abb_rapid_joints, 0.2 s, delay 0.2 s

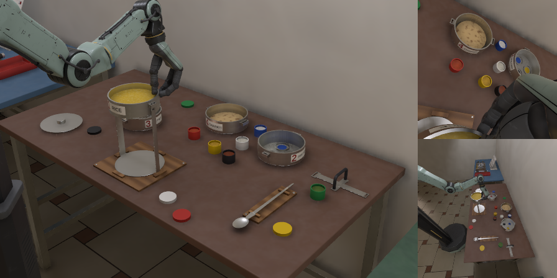R joints 32 38 70 -13 -103 29, 591 -344 271, -30 34 -89, 32 -84 -43, 0, tips 19 48 149, 27 67 149, 4 67 149, -16 59 143. Torso joints 825. Base. Camera -1027 -565 999, 87 3 -49, 2 -100 -2
MoveAbsJ [32.1,38.1,69.7,-13.2,-102.6,28.8], vmax, fine, tool0;
g_MoveTo 0.0;
Set_thumb [18.9,48.5,148.6];
Set_index [26.8,66.9,149.5];
Set_middle [4.3,67.0,148.8];
Set_ring [-15.8,59.3,143.2];
Set_torso [825.3];
Set_base [0.0,0.0,0.0];

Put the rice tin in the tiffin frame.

MoveAbsJ [32.2,38.8,69.8,-12.8,-104.0,28.5], vmax, fine, tool0;
Set_thumb [24.9,80.6,134.2];
Set_index [26.1,44.1,138.8];
Set_middle [5.2,60.6,146.3];
Set_ring [-15.8,59.1,143.1];
Set_torso [800.7];
Set_base [0.1,0.0,0.0];
